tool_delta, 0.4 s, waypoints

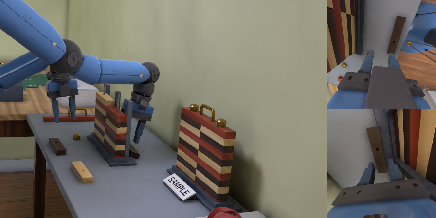R -73 476 1568, -20 98 -7, -92 -21 -32, 40. L -290 427 1577, 14 99 0, -91 13 -40, 44. Base. Camera 520, 2 23 97, 100 -9 0

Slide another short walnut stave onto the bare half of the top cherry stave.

R500498520500500500500 L500500500 B500500500
